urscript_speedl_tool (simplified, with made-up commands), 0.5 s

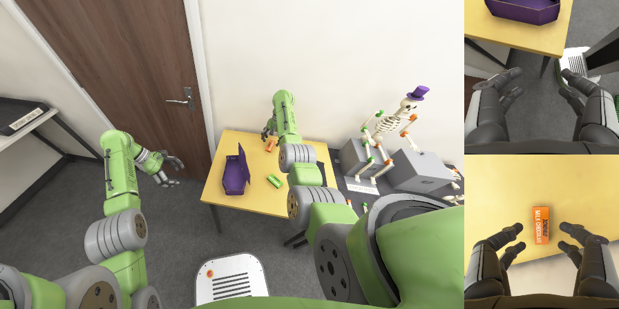R 224 635 603, 0 100 0, -89 0 46, 58, tips 19 -37 146, 18 37 147, -18 37 147, -18 -37 147. L -243 593 349, 58 82 -4, 0 -5 -100, 62, tips 18 39 146, 18 -39 147, -18 -39 147, -18 39 147. Base. Camera 1513, 0 79 62, 100 0 0

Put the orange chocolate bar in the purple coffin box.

right: speedl(in_tool([-0.001, 0.000, 0.074, 0.00, 0.00, 0.00]), a=5)
right: rq_move(138)
right: set_thumb([0.000, 0.000, 0.000])
right: set_index([0.000, 0.000, 0.000])
right: set_middle([0.000, 0.000, 0.000])
right: set_ring([0.000, 0.000, 0.000])
left: speedl(in_tool([0.000, 0.000, 0.000, 0.00, 0.00, 0.00]), a=5)
left: rq_move(131)
left: set_thumb([0.000, 0.000, 0.000])
left: set_index([0.000, 0.000, 0.000])
left: set_middle([0.000, 0.000, 0.000])
left: set_ring([0.000, 0.000, 0.000])
set_base([0.000, 0.000, 0.000])
